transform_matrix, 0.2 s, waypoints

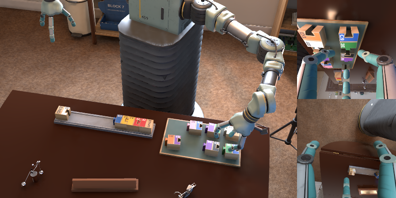R 411 -320 268, 0 0 -100, 0 100 0, 142, tips 0 -82 147, 71 41 147, -71 41 147. L 460 547 89, 15 -38 -91, 63 75 -21, 66, tips 0 41 146, 36 -21 146, -35 -20 146. Base. Camera 1451 795 1238, -62 -38 -69, -52 85 0
right matrix: -1.000 0.000 -0.002 0.411 0.000 1.000 0.000 -0.320 0.002 0.000 -1.000 0.268; gripper: 0.142; thumb: 0.000 -0.082 0.147; index: 0.071 0.041 0.147; middle: -0.071 0.041 0.147
left matrix: -0.760 0.632 0.151 0.460 0.544 0.746 -0.383 0.547 -0.355 -0.209 -0.911 0.089; gripper: 0.066; thumb: 0.000 0.041 0.146; index: 0.036 -0.021 0.146; middle: -0.035 -0.020 0.146
base: 0.000 0.000 0.000

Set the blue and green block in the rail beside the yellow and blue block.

left matrix: -0.760 0.633 0.150 0.453 0.547 0.747 -0.378 0.577 -0.351 -0.205 -0.914 0.081; index: 0.036 -0.021 0.147
